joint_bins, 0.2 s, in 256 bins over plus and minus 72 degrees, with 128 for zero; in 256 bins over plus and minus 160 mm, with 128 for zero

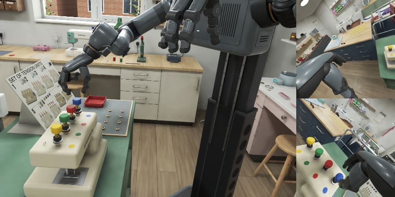R joints 27 54 -45 114 20 -82 78, 578 -225 289, 1 0 -100, 93 -37 1, 35, tips 17 21 123, 26 73 125, 6 73 124, -13 41 67. L joints 37 67 -12 127 61 -95 48, 548 258 542, 0 0 -100, -100 0 0, 96, tips 17 13 122, 29 -106 123, 6 -107 125, -18 -107 121. Torso joints 865. Camera 858 515 597, -59 -70 -40, -78 62 6

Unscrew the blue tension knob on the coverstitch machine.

127 127 127 126 126 130 129 94 128 128 128 128 128 128 128 128 128 128 128 128 128 128 128 128 128 128 128 255 128 128 128 128 128 128 128 128 128 128 128 128 128
